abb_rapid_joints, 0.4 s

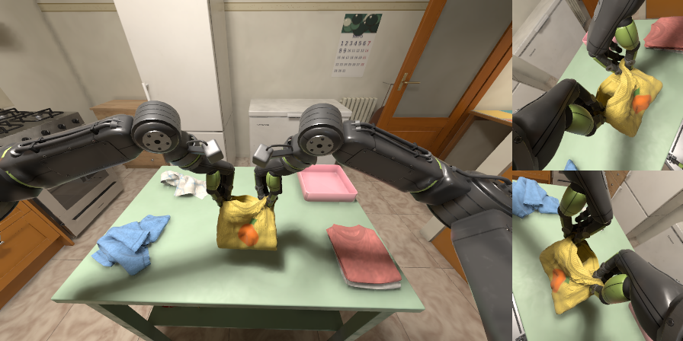R joints 91 30 -67 113 82 -87 46, 414 -19 1000, -16 0 -99, 79 60 -13, 0, tips 16 40 124, 22 55 126, 4 52 126, -12 48 122, -28 49 109. L joints 102 46 -80 117 92 -78 43, 412 94 1002, -18 -1 -98, -83 54 15, 0, tips 16 -39 123, 22 -53 127, 3 -46 125, -12 -47 122, -27 -49 109. Torso joints 327. Base. Camera 110 3 1312, 81 2 -58, 2 -100 0
T_ROB_R: MoveAbsJ [90.5,29.8,-66.6,112.6,81.5,-87.4,46.3], vmax, fine, tool0;
T_ROB_R: g_MoveTo 0.0;
T_ROB_R: Set_thumb [15.8,39.8,124.0];
T_ROB_R: Set_index [21.9,55.1,126.3];
T_ROB_R: Set_middle [3.5,52.2,125.9];
T_ROB_R: Set_ring [-12.4,47.7,122.0];
T_ROB_R: Set_little [-27.9,48.8,109.2];
T_ROB_L: MoveAbsJ [102.2,45.8,-79.6,117.1,91.9,-77.6,43.3], vmax, fine, tool0;
T_ROB_L: g_MoveTo 0.0;
T_ROB_L: Set_thumb [16.0,-38.7,123.0];
T_ROB_L: Set_index [22.5,-53.4,126.6];
T_ROB_L: Set_middle [3.3,-45.7,125.2];
T_ROB_L: Set_ring [-12.5,-46.6,122.0];
T_ROB_L: Set_little [-27.2,-48.8,109.2];
Set_torso [326.7];
Set_base [0.0,0.0,0.0];

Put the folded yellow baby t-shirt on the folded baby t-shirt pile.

T_ROB_R: MoveAbsJ [91.5,30.4,-65.0,115.2,85.1,-89.5,48.8], vmax, fine, tool0;
T_ROB_R: Set_thumb [21.3,79.1,100.9];
T_ROB_R: Set_index [19.4,30.6,113.7];
T_ROB_R: Set_middle [4.9,39.8,118.9];
T_ROB_R: Set_ring [-12.4,48.1,121.8];
T_ROB_R: Set_little [-27.8,49.6,109.1];
T_ROB_L: MoveAbsJ [103.3,46.1,-77.8,119.1,95.3,-79.0,44.7], vmax, fine, tool0;
T_ROB_L: Set_thumb [20.5,-75.8,102.1];
T_ROB_L: Set_index [18.1,-27.0,114.1];
T_ROB_L: Set_middle [5.6,-34.9,118.6];
T_ROB_L: Set_ring [-12.5,-46.5,122.0];
T_ROB_L: Set_little [-27.2,-48.7,109.2];
Set_base [-0.2,0.0,0.0];
